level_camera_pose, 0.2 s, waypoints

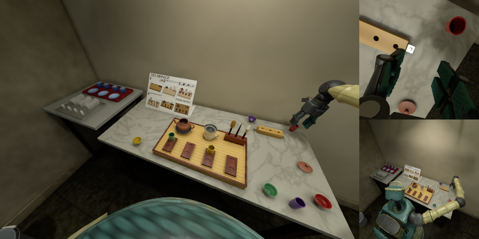R 743 514 534, -2 100 -1, 96 2 -28, 56. Base. Camera 654, 0 67 74, 100 0 0
R686628383498600499596502472056 B500500500

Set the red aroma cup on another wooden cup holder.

R696632393500600500596500471056
